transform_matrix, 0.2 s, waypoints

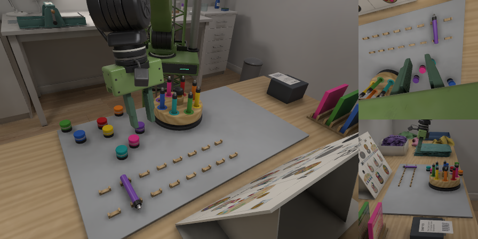R 990 24 150, 13 15 -98, 60 -80 -4, 31. Base. Camera 1386 93 442, -82 3 -57, -1 100 6
matrix: 0.788 0.602 0.131 0.990 0.585 -0.798 0.148 0.024 0.194 -0.040 -0.980 0.150; gripper: 0.031
base: 0.000 0.000 0.000

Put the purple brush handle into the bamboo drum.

matrix: 0.813 0.582 0.010 1.023 0.581 -0.812 0.044 0.020 0.034 -0.030 -0.999 0.148
